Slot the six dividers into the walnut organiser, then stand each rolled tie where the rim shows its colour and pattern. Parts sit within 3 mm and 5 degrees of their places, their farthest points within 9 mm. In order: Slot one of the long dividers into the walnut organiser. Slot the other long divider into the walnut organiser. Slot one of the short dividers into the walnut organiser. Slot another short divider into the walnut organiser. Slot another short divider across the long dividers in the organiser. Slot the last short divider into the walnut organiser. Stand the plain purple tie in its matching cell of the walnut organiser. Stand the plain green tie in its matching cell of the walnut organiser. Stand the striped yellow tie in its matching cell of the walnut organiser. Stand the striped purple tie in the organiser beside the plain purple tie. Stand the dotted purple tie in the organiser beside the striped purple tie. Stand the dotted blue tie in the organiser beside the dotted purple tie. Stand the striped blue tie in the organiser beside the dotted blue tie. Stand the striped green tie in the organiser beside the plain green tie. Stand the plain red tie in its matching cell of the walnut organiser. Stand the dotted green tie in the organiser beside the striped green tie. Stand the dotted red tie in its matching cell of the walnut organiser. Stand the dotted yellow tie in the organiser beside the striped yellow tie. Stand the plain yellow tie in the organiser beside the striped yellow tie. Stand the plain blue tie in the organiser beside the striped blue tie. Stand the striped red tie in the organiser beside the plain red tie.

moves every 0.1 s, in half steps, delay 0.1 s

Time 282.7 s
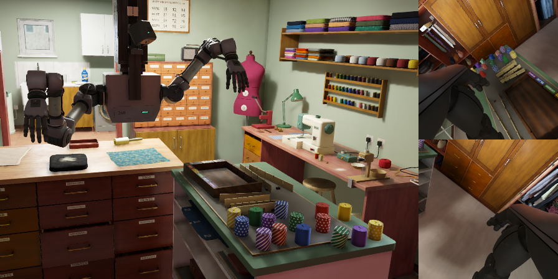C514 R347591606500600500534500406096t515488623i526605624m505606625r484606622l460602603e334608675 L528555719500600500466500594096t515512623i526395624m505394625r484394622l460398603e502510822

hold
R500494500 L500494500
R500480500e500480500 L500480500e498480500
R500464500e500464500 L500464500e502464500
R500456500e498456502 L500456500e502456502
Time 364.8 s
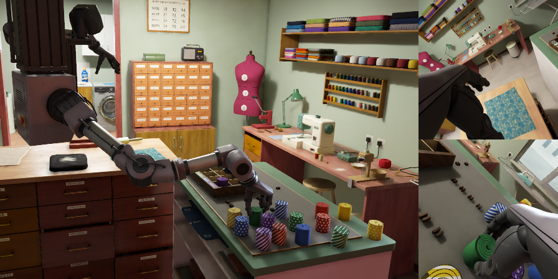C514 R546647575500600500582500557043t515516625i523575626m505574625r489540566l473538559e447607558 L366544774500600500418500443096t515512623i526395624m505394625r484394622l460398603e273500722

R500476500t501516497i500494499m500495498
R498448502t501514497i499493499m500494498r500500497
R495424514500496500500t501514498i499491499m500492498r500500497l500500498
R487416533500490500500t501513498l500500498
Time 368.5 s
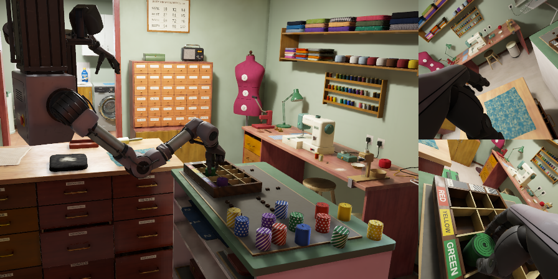C514 R507644677500600499537501593034t514522624i523573625m505569624r488542556l472540551e432623623 L366544774500600500418500443096t515512623i526395624m505394625r484394622l460398603e273500722

R500506500t500499500i500501500m500501500r500499500
Rr500499500
R498502500i500501500m500501500
Rt501500500i500501500m500501500
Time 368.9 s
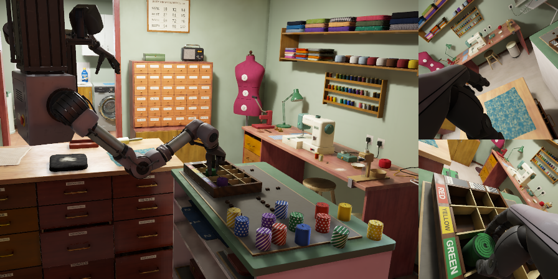C514 R507645676500600499537501593038t513520624i523575625m505571624r488542556l472540551e432623622 L366544774500600500418500443096t515512623i526395624m505394625r484394622l460398603e273500722

Rt501498500i500503500m500504500
Rt501494500i501507500m500509500r500499503l500499502
Rt501489500i501511500m500515500r500499505l500499504
Rt501491500i501506500m500510501r500500507l500499505
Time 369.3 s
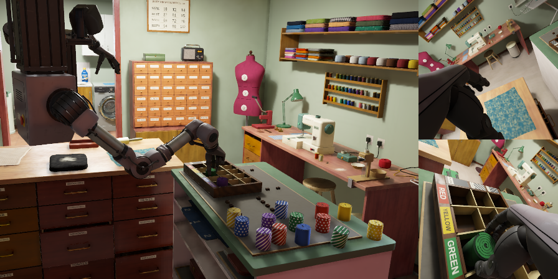C514 R507645677500600499537501593048t514516624i523580625m505577625r488541557l473539552e432623622 L366544774500600500418500443096t515512623i526395624m505394625r484394622l460398603e273500722

R500498500t501496500m500504501r500499506l500499505
Ri500498500r500499505l500499504
Rt500501500m500499500
R498500502t500505500i500497500m500497500r500500502
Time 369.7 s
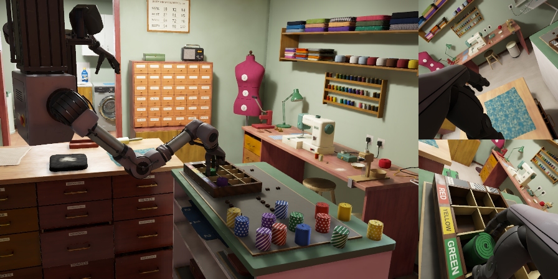C514 R507645677500600499537501593060t515509624i524584625m505584625r489540564l473538558e432623622 L366544774500600500418500443096t515512623i526395624m505394625r484394622l460398603e273500722

R494500502500498500500t500506500i500495500m500495500l500500501
R494500502502498500500m500495500
R498502500t500504500i500495500m500495500
R500502500t500504500i500495500m500495500
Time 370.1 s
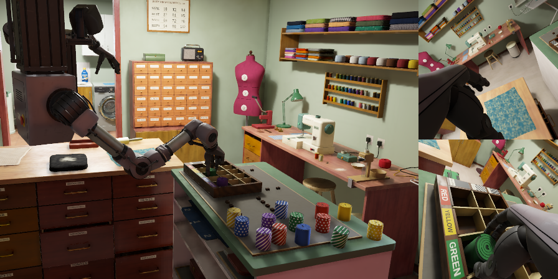C514 R506644677500600500536500593049t515515624i523579625m505579625r489540566l473538560e431624622 L366544774500600500418500443096t515512623i526395624m505394625r484394622l460398603e273500722

Ri500495500m500495500
Rt500504500i500495500m500495500
Rt500499500i500499500m500495500
Rt500502500i500499500m500499500
Rt500508499i500496499m500497499r500500499l500500499
R500496500t501515498i499493499m500495498r500500497l500500497
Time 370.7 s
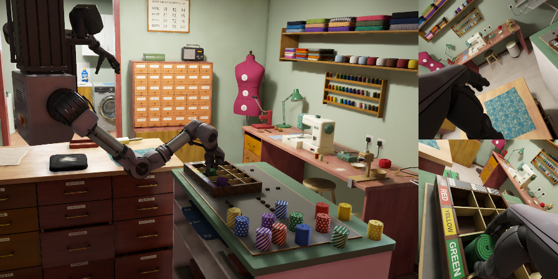C514 R506645677500600500536500593043t515516624i523575626m505573626r489540566l473538560e431624622 L366544774500600500418500443096t515512623i526395624m505394625r484394622l460398603e273500722

R498494500t501515498m500494498
R494494502t501515498i499492499m500493498r500500497
R492500503498500498500i499491498m500492498r500500497l500500498
R496504502t501514497l500500498
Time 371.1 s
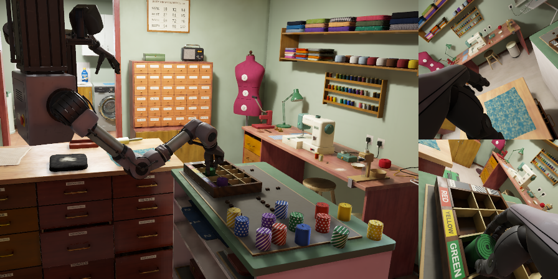C514 R505644677500600500536500593038t515520624i523574625m505572625r489540562l473538557e431624622 L366544774500600500418500443096t515512623i526395624m505394625r484394622l460398603e273500722

R500506500t501507499i500496499m500496499r500500499l500500499
Rt501500500i500501500m500501500r500500502l500500501
R500502500t500499500i500502500m500502500
Rt500499500i500502500m500502500
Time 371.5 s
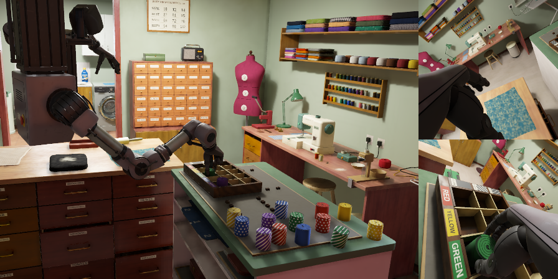C514 R505645677501600499536500593039t515519624i523574625m505572625r489540562l473538556e430624623 L366544774500600500418500443096t515512623i526395624m505394625r484394622l460398603e273500722

R500500500t500499500i500502500m500502500
R500498500t500499500m500502500
Rt500495500i500505500m500505500
Rt500491500i501508500m500509500r500500502l500500502
Rt500493500
Rr500500502l500500502
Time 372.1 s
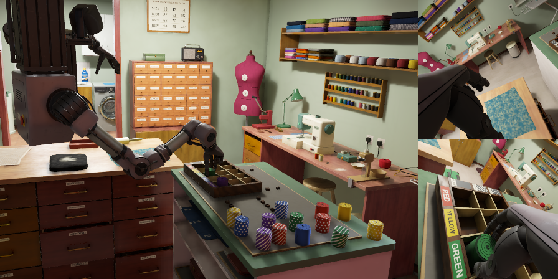C514 R505645677501600499536500593051t515513624i523580625m505579625r489540563l473538557e430624623 L366544774500600500418500443096t515512623i526395624m505394625r484394622l460398603e273500722

Rr500500502
R500486498l500500501
R501462494
R506452471t500501500
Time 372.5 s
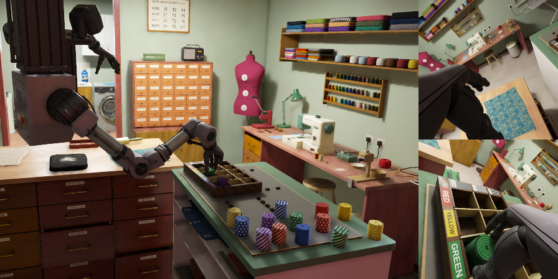C514 R505643677501600499536500593059t515509624i524584625m505583625r489540566l473538559e430624623 L366544774500600500418500443096t515512623i526395624m505394625r484394622l460398603e273500722

R513462437500498502500
R518480406500496502500
R521492394500494500500
R519500392500494500500
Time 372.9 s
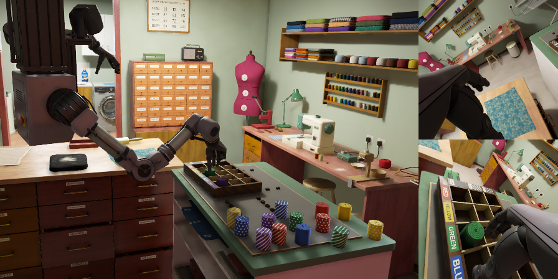C514 R508636663500600499535500594059t515510624i524584625m505584625r489540566l473538559e435624614 L366544774500600500418500443096t515512623i526395624m505394625r484394622l460398603e273500722

R521500394500494502500
R523500394500494502500
R523500392502494500500
R521502392502494500500
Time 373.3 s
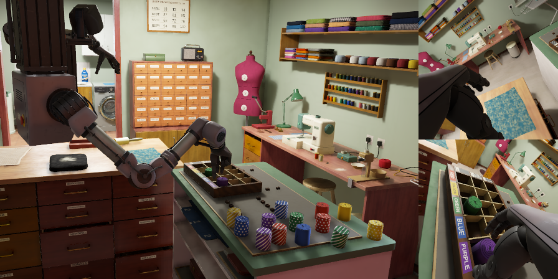C514 R512636641500600500530500595059t515510624i524584625m505584625r489540566l473538559e441624592 L366544774500600500418500443096t515512623i526395624m505394625r484394622l460398603e273500722

R519502394500494502500
R521500394500494502500
R521500394500494500500
R521500394500494500500
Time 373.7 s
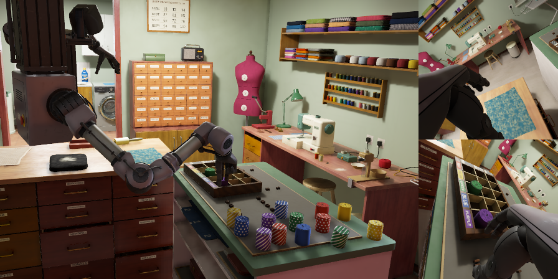C514 R516636622500600500527500596058t515510624i524584625m505584625r489540566l473538559e443617568 L366544774500600500418500443096t515512623i526395624m505394625r484394622l460398603e273500722

R521502394500494500500
R521500392500494500500
R519500394500494500500
R521500396500494500500
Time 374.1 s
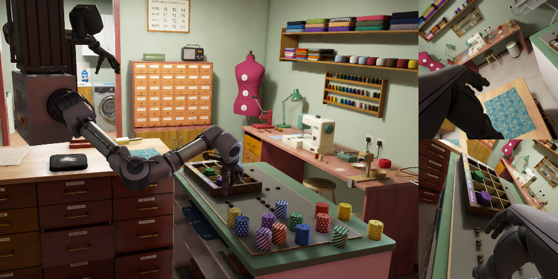C514 R521636596500600500522500598058t515510624i524584625m505584625r489540566l473538559e443607551 L366544774500600500418500443096t515512623i526395624m505394625r484394622l460398603e273500722

R521502394500496500500
R518506408500496500500
R514514425
R508514455500498500500
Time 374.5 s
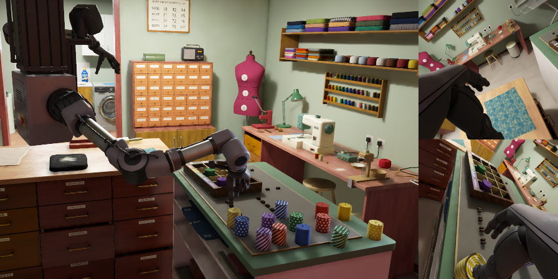C514 R525637576500600501518499598058t515510624i524584625m505584625r489540566l473538559e444598544 L366544774500600500418500443096t515512623i526395624m505394625r484394622l460398603e273500722

R502510480
hold
hold
hold
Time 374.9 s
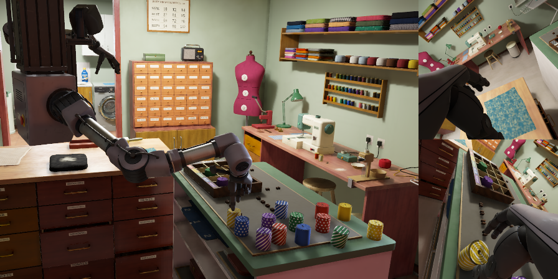C514 R526638572500600501518499598058t515510624i524584625m505584625r489540566l473538559e444597544 L366544774500600500418500443096t515512623i526395624m505394625r484394622l460398603e273500722

R502516502498498500500
R504532502t500502500i500498500m500498500
R502542504t500505500i499495500m500495500
R502538500
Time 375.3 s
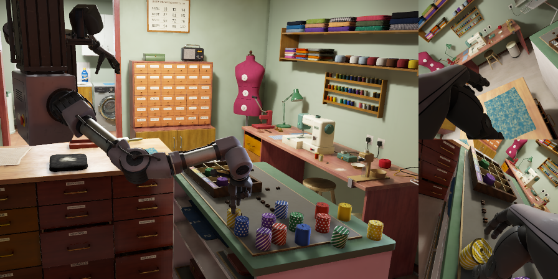C514 R526642572500600500517500599058t515510624i524583625m505583625r489540566l473538559e445599546 L366544774500600500418500443096t515512623i526395624m505394625r484394622l460398603e273500722

R500526500t500504500i500495500m500495500
R500510500t500504500i500495500m500495500
Rt500504500i500495500m500495500
Rt500504500i500495500m500495500
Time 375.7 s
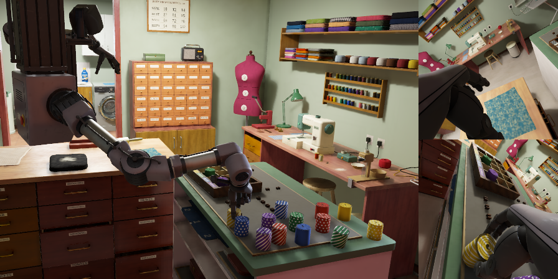C514 R526647572500600500517500599045t515516624i523576625m505576625r489540566l473538559e445601548 L366544774500600500418500443096t515512623i526395624m505394625r484394622l460398603e273500722

Rt500499500i500501500m500495500
Rt500503500i500499500m500499500
R500496500t501509499i500497500m500498499r500500498l500500499
R500472500t501515497i500494499m500496498r500500497l500500497
R500446504t501515497i499493499m500494498
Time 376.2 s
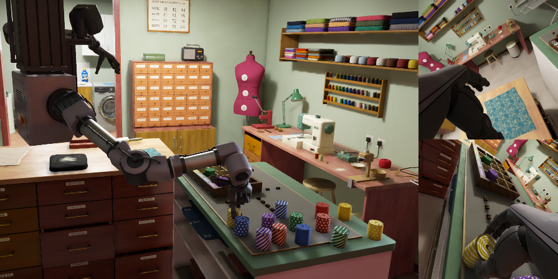C514 R526647572500600500517500599042t515518625i523575625m505574625r489540565l473538559e445601548 L366544774500600500418500443096t515512623i526395624m505394625r484394622l460398603e273500722

R500420518500502500500t501515498i499491499m500491498r500500497
R495416541t501513498r500500497l500500498
R494432571500504500500l500500498
R492464595500504500500t501514497m500493498r500500497l500500498
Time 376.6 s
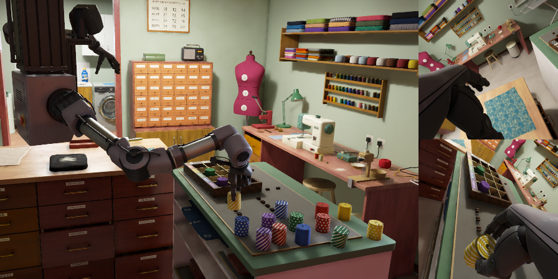C514 R526633576500600500518500598038t515519624i523573626m505572625r489540562l473538556e445597545 L366544774500600500418500443096t515512623i526395624m505394625r484394622l460398603e273500722

R489488607500504502500m500494498l500501498
R489496609500506500500
R489500611502506500500r500501497l500501498
R489500611502504500500
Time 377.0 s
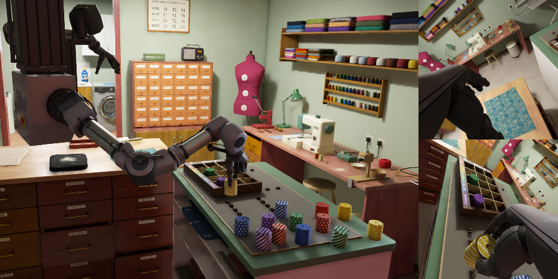C514 R523628600500600499522501598037t514520624i523573626m505572625r489540559l473539553e447604554 L366544774500600500418500443096t515512623i526395624m505394625r484394622l460398603e273500721

R489500613500504500500
R489500613500506500500r500501499l500501499
R489500611500506500500
R489500609500506500500
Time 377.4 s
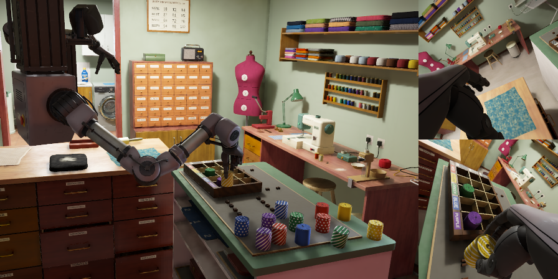C514 R521628624500600500526500597037t514520624i523573626m505572625r488542556l472539552e449612573 L366544774500600500418500443096t515512623i526395624m505394625r484394622l460398603e273499721

R489500611
R489500613500504500500
R489498609500506500500
R487500613500506500500
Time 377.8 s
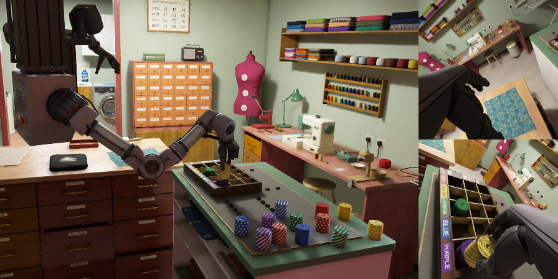C514 R519628644499600500529501596037t514521624i523573626m505572625r488542556l472540551e448616596 L366544774500600500418500443096t515512623i526395624m505394625r484394622l460398603e273499721

R489500611500506498500
R489500611500506498500
R489498611
R489500609500504500500
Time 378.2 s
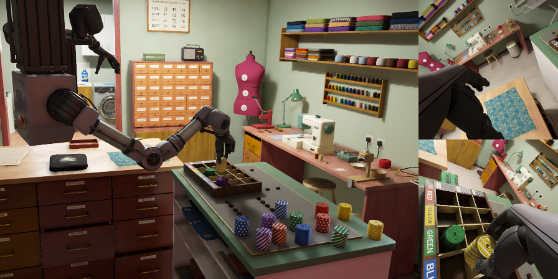C514 R517628668499600500533501594037t514521624i523573626m505572625r488542556l472540551e444613617 L366544774500600500418500443096t515512623i526395624m505394625r484394622l460398603e273499721

R489500609500504500500
R489504607500504498500
R491512589502504498500
R493520561
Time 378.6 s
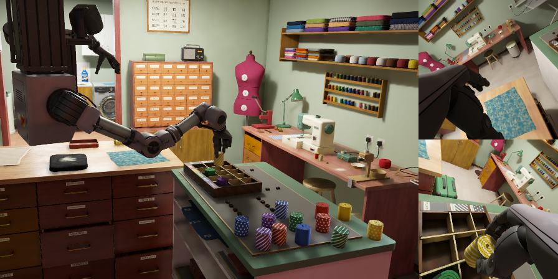C514 R514628691499600499536501593037t514521624i523573626m505572625r488542556l472540551e440605634 L366544774500600500418500443096t515512623i526395624m505394625r484394622l460398603e273500721

R497516530
R499504512
hold
hold
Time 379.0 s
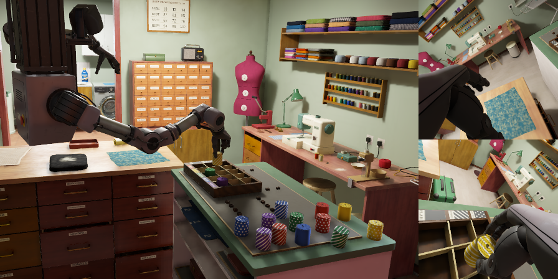C514 R513631699500600500537500593037t514521624i523573626m505572625r488542556l472540551e439602639 L366544774500600500418500443096t515512623i526395624m505394625r484394622l460398603e273500722

hold
hold
R502500498
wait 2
Rt502512498i500493498r500501500l500501499
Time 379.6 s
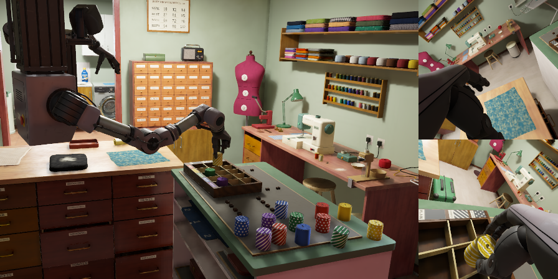C514 R514631699500600500537500593037t514521624i523573626m505572625r488542556l472540551e439602639 L366544774500600500418500443096t515512623i526395624m505394625r484394622l460398603e273500722

hold
hold
R500518500500500502500
R500538500500500504500
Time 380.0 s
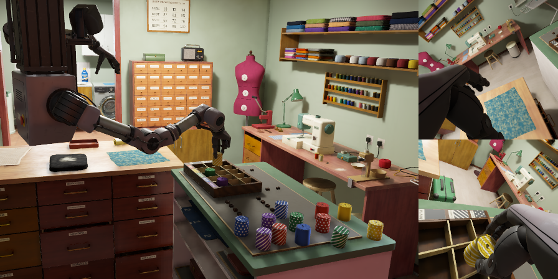C514 R514631699500600500537500593037t515520624i523572625m505571625r488543556l472541551e439602639 L366544774500600500418500443096t515512623i526395624m505394625r484394622l460398603e273500722

R498556498502500506500
R500558498502500506500
R500548498
R500530502502500502500t501509498i500495499m500496499
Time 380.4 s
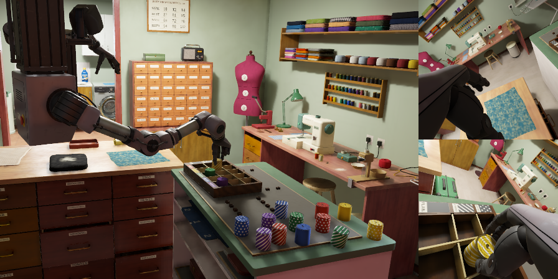C514 R513641698496600501537500593037t515520624i523572625m505571625r488543556l472541551e439604637 L366544774500600500418500443096t515512623i526395624m505394625r484394622l460398603e273500722

R500516502t500503500i500498500m500499500
R500508500t500499500i500501500m500501500
R500500500
R500498498i500501500m500501500
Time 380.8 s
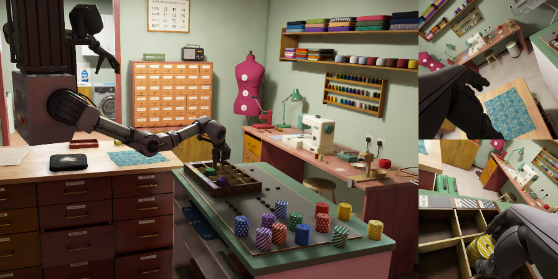C514 R513645699495600502537500593038t515519624i523573625m505572625r488543556l472541551e439604637 L366544774500600500418500443096t515512623i526395624m505394625r484394622l460398603e273500722

Rt500499500i500501500m500501500
R500496500t500498500i500503500m500503500
Rt500494500i501507500m500508500r500499503l500499502
Rt500492500i501509500m500510500r500499505l500499504
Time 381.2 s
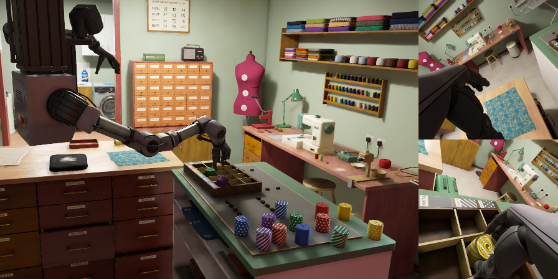C514 R513645699495600502537500593043t515517624i523575625m505574625r488543556l472541551e439605637 L366544774500600500418500443096t515512623i526395624m505394625r484394622l460398603e273500722

Rt500494500i501506500m500507500r500499505l500499504
Rt500497500r500499505l500499505
Rr500499504l500499504
Rr500498504l500499504
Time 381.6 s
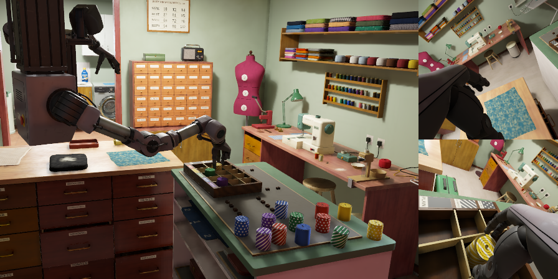C514 R513644699495600502537500593058t515510624i524583625m505583625r488542562l473539555e439604637 L366544774500600500418500443096t515512623i526395624m505394625r484394622l460398603e273500722

Rl500499503
hold
hold
R500474496500504500500
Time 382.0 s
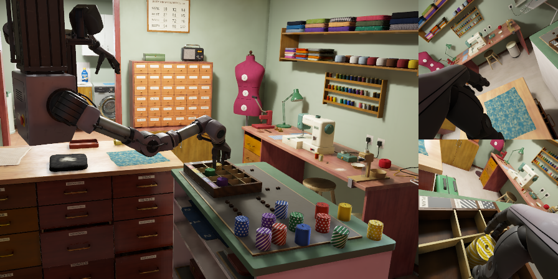C514 R513644699495600502537500593059t515510624i524583625m505583625r489540566l473538560e439604637 L366544774500600500418500443096t515512623i526395624m505394625r484394622l460398603e273500722

R503450486500508500500
R510452451498514500500
R517474414498522500500
R521490392498528500500
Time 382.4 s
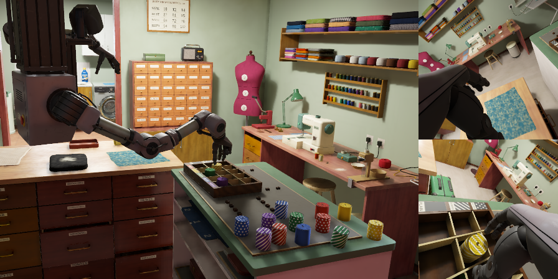C514 R514637695496600502542500591059t515510624i524583625m505583625r489540566l473538560e439606635 L366544774500600500418500443096t515512623i526395624m505394625r484394622l460398603e273500722

R521496392500528500500
R521500392498530500500
R523500390498532500500
R521500392498532500500
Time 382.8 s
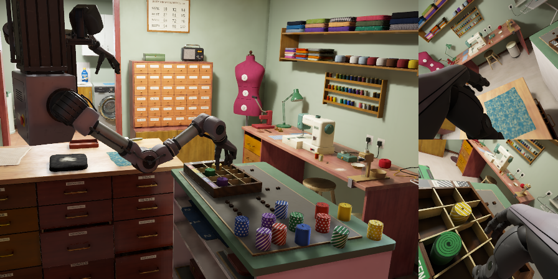C514 R519636669497600502562501578059t515510624i524583625m505583625r489540566l473538560e439617621 L366544774500600500418500443096t515512623i526395624m505394625r484394622l460398603e273500722

R523500388498534500500
R521500390498534500500
R521500392498534498500
R523500388498536498500
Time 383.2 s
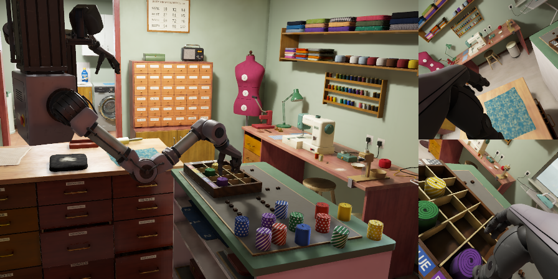C514 R524635646497600502579501561059t515510624i524583625m505583625r489540566l473538560e440623605 L366544774500600500418500443096t515512623i526395624m505394625r484394622l460398603e273500722

R523500392498536500500
R523500392498536500500
R521500392498534500500
R521500388498534498500
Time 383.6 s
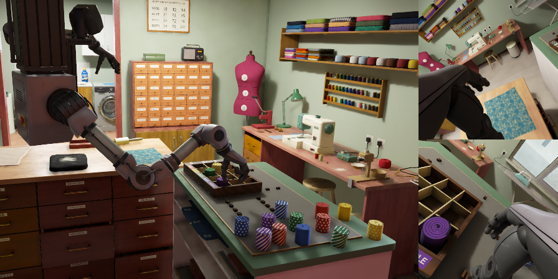C514 R529636623498600501592501538059t515510624i524583625m505583625r489540566l473538560e440624588 L366544774500600500418500443096t515512623i526395624m505394625r484394622l460398603e273500722

R521500392498534498500
R521502390498536500500
R521500392498534500500
R523498390498532498500
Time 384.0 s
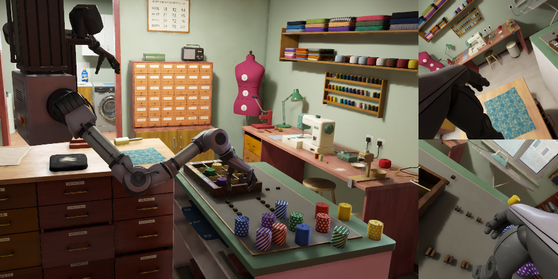C514 R532635603499600501598501517059t515510624i524583625m505583625r489540566l473538560e440621570 L366544774500600500418500443096t515512623i526395624m505394625r484394622l460398603e273500722

R523498388498530498500
R521500390500530498500
R519500394498528500500
R518500408498522500500
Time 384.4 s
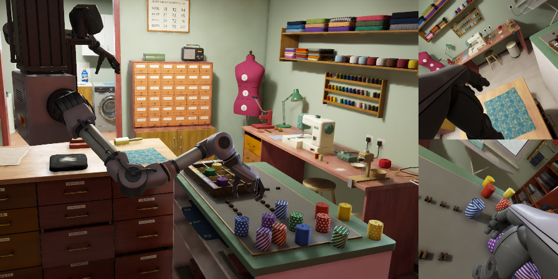C514 R538635577500600500600500492059t515510624i524583625m505583625r489540566l473538560e440614555 L366544774500600500418500443096t515512623i526395624m505394625r484394622l460398603e273500722

R516498428498516498500
R507500459500510498500
hold
hold
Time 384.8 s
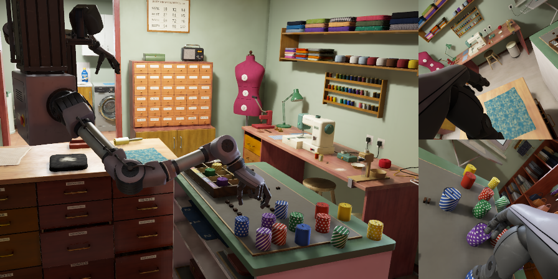C514 R540635564500600500598500482059t515510624i524583625m505583625r489540566l473538560e439609547 L366544774500600500418500443096t515512623i526395624m505394625r484394622l460398603e273500722

hold
B501500499
B509500491
B523501476
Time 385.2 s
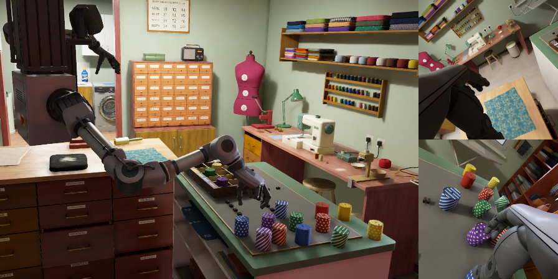C514 R540635565500600500598500482059t515510624i524583625m505583625r489540566l473538560e439609547 L366544774500600500418500443096t515512623i526395624m505394625r484394622l460398603e273500722

B539502459
B551502447
B556502441
B556502442
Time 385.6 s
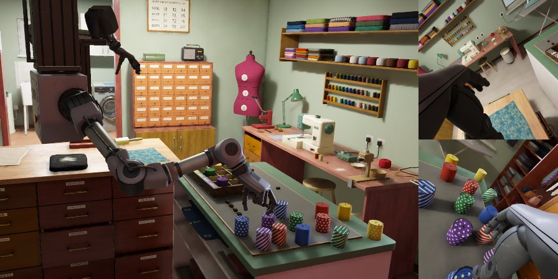C514 R544635550500600500595500470059t515510624i524583625m505583625r489540566l473538560e441609546 L397544779500600500411500454096t515512623i526395624m505394625r484394622l460398603e294500736

B548502450
B537502462
B520501478
hold
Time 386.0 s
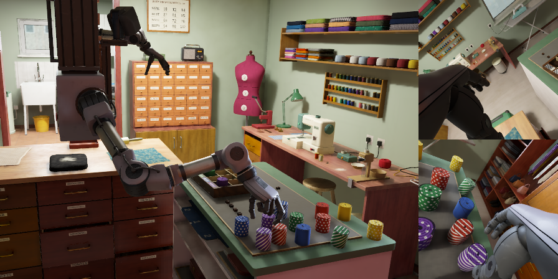C514 R547635534500600500591500458059t515510624i524583625m505583625r489540566l473538560e445609543 L432544781500600500406500466096t515512623i526395624m505394625r484394622l460398603e327499754

hold
hold
hold
hold
